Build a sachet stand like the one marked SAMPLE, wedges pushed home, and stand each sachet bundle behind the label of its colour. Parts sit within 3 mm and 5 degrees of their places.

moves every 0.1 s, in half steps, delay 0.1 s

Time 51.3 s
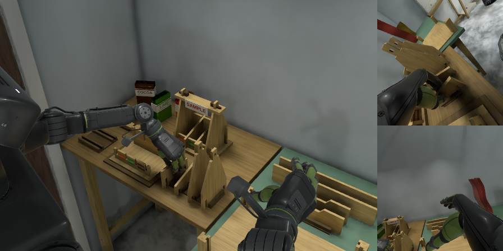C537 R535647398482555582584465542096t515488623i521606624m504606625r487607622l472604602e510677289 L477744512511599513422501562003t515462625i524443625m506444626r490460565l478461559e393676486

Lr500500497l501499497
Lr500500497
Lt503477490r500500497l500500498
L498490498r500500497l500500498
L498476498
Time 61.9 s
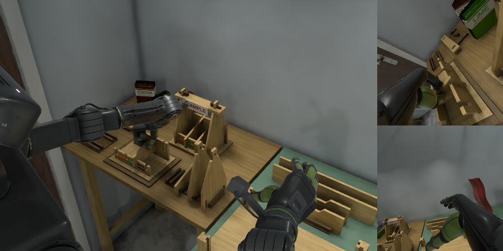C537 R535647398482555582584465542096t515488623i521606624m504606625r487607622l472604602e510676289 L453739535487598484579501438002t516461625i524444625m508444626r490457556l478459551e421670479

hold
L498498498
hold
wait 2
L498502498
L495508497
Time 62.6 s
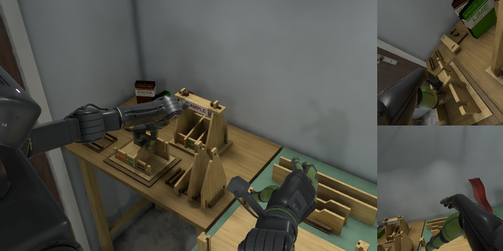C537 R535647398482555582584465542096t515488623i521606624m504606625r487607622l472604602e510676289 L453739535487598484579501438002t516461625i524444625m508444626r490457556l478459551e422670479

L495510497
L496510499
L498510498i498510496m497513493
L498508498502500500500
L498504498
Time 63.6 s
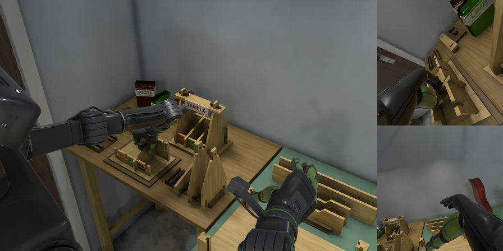C537 R535647398482555582584465542096t515488623i521606624m504606625r487607622l472604602e510676289 L453743535487598485579501438002t516461625i525444625m507444626r490457556l478459551e424671477

Lt501494498i499503499m499503499
Lt500501500i500499500m500499500
Lt500503500i500497500m500497500
Lt500505500i500495500m500495500
L498500498t500506499i500493500m500494499r500502503l501501504
L498498498i499497500m500496499r501503504l500501503
Lt500502500r500502506l501502506
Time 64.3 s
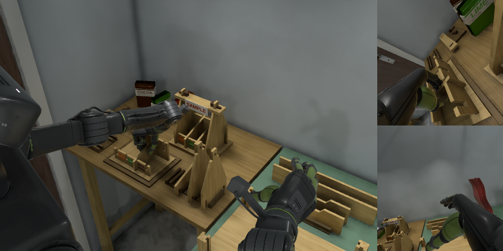C537 R535647398482555582584465542096t515488623i521606624m504606625r487607622l472604602e510676289 L453743535487598485579501438015t515468624i525437625m507438625r490458558l478459553e425671477

Ll500501503
Ll500500503
L498494498m500501500r500500502l500500502
L498482500r500500502
L500466502r500500502
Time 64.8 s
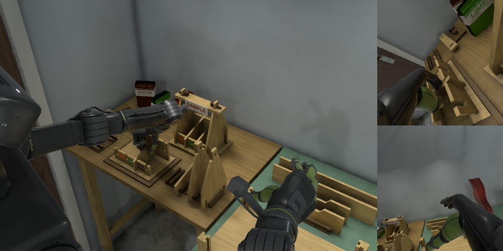C537 R535647398482555582584465542096t515488623i521606624m504606625r487607622l472604602e510676289 L453743535487598485579501438017t515469625i524438625m507437625r490460564l478461558e425671477

L501450504r500500502l501500501
L503444505l501500501
L503448505
L503456503
L500474502
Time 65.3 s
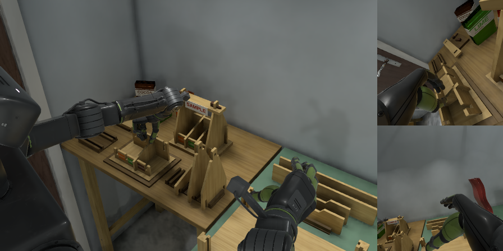C537 R535647398482555582584465542096t515488623i521606624m504606625r487607622l472604602e510676289 L454730537487598485579501438016t515469625i524438625m507438625r490460566l479461559e422667480

L498488500
hold
hold
hold
Le502492502
hold
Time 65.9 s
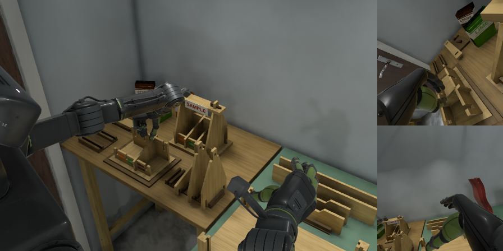C537 R535647398482555582584465542096t515488623i521606624m504606625r487607622l472604602e510676289 L455728537487598485579501438016t515469625i524438625m507438625r490460566l479461559e422665481

Le501486504
hold
hold
hold
hold
L497498497505500495500t500502500i500498501m500498501e480496511
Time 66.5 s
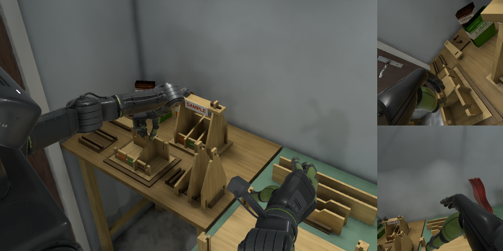C537 R535647398481555582584465542096t515488623i521606624m504606625r487607622l472604602e510677289 L455728537487598485579501438016t515469625i524438625m507438625r490460566l479461559e421663482

L498498492512500489500
L500500482521500483500i500499500m500498500
L507504468524500478500
L518506451526500478500
L528508434528500477500
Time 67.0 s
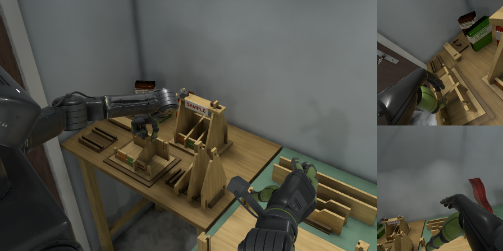C537 R535647398482555582584465542096t515488623i521606624m504606625r487607622l472604602e510677289 L456729534498600499579500438020t515471625i524436625m507436625r490460566l479461559e408665487

L537512418526500478500
L545514408522500481500
L547514406519500484500e523526483
L549514405515500486500
L547514408512500491500
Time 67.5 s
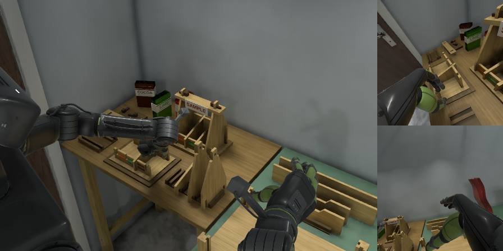C537 R535647398481555582584465542096t515488623i521606624m504606625r487607622l472604602e510677289 L467732513517596521579500438020t515471625i524436625m507436625r490460566l479461559e404673485

L546514410509500494500
L537510426
L527506445500500500500e540512475
L514504472498500502500e526500486
hold
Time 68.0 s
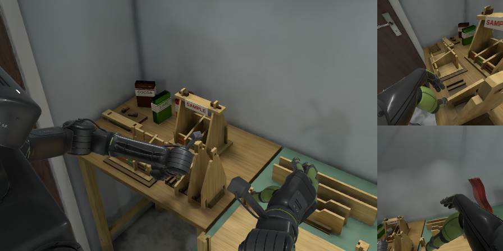C537 R536647398481555582584465542096t515488623i521606624m504606625r487607622l472604602e510677289 L478735492522594528579500439020t515471625i524436625m507436625r490460566l479461559e415679477

L498498500
hold
hold
hold
hold
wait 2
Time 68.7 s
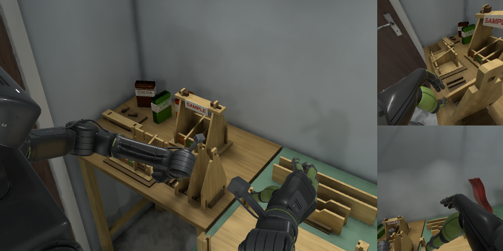C537 R536647398481555582584465542096t515488623i521606624m504606625r487607622l472604602e510676289 L479735491521594527579500439020t515471625i524436625m507436625r490460566l479461559e417679477

L497498503
hold
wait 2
L505512513498500498500
L512524526495502497500
L515528530
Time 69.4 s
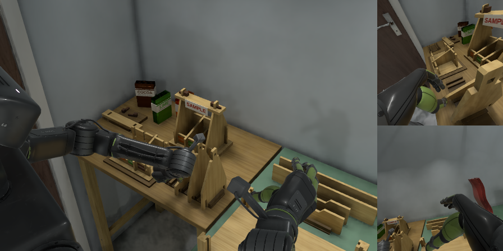C537 R535647398482555582584465542096t515488623i521606624m504606625r487607622l472604602e510676289 L480736492521594527579500439020t515471625i524436625m507436625r490460566l479461559e417679477

L517526529
L518524527
L517522523
L509512514
L501504506
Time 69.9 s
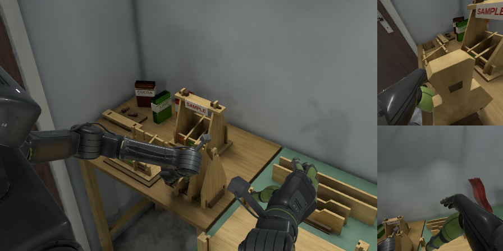C537 R536647398482555582584465542096t515488623i521606624m504606625r487607622l472604602e510676289 L485744499522594525578498438020t515471625i524436625m507436625r490460566l479461559e421680474

hold
hold
hold
L498498500t500494500i500505500m500505500
hold
Lt500494500i500505500m500505500
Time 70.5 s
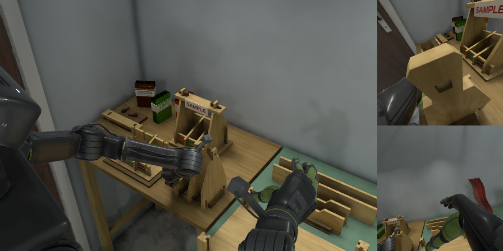C537 R536647398481555582584465542096t515488623i521606624m504606625r487607622l472604602e510676289 L485745500522594525578498438015t515468625i524439626m507438625r490460566l479461559e422680473

Lt500495500i500505500m500505500
Lt500495500i500505500m500505500
Lt500495500i500506500m500505500
Lt500495498i499503499m499502499
Lt501486495i498506497m499505497r500500498l500500499
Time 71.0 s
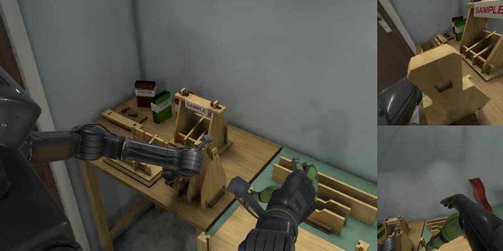C537 R536647398482555582584465542096t515488623i521606624m504606625r487607622l472604602e510676289 L486745500522594525578498438005t515464626i524444626m507444626r490460566l479461559e422680473

Lt502478490i498509495m499508495r500500497l500500497
Lt503476490i498511495m499510495l501500497
L498496500r500500497
L498484498t502478491i497512496r500500497l501499498
L498470498l500500498
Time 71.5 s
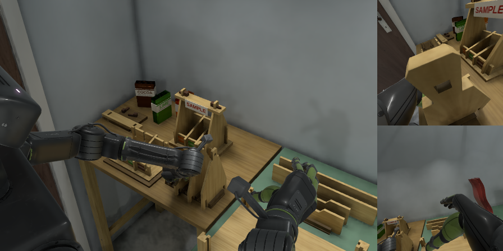C537 R536647398481555582584465542096t515488623i521606624m504606625r487607622l472604602e510676289 L486745500522594525578498438003t515462624i524444625m505444625r490460562l479461556e422680473

L496464501r500500497l500500498
L496466501i498512495l500500498
L498478500r500499497l500499498
L498490500
hold
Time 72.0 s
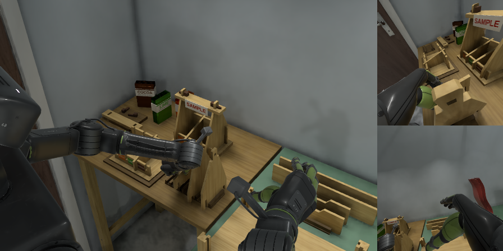C537 R535647398481555582584465542096t515488623i521606624m504606625r487607622l472604602e510676289 L486737500522594525578498438002t515462624i524445626m505444625r490459558l478460553e420678475

Lr500499498l500499499
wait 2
L494478501r500498499l500499499e500486510
L491456504
L477436515502498500500
L463430527
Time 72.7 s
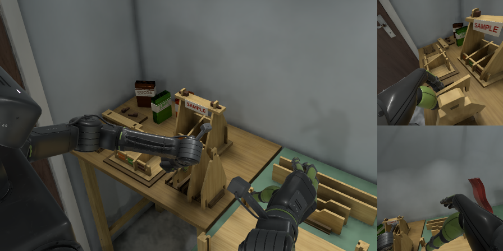C537 R536647398481555582584465542096t515488623i521606624m504606625r487607622l472604602e510677289 L485733501522594525578498438002t515462624i524445626m505444625r490457556l478458551e420675478

L447436540502498502500
L437446549
L432458552e438472534
L430468552500500502500e435472531
L426478555502500502500e434476525
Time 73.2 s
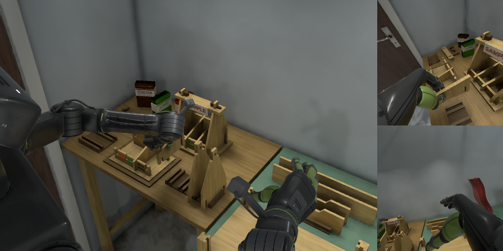C537 R535647398481555582584465542096t515488623i521606624m504606625r487607622l472604602e510677289 L471718512522594527579500439002t515462624i524445626m505444625r490457556l478458551e406668487

L427484557
L425490558502498502500
L425496558
L427506557
L430514554502498502500
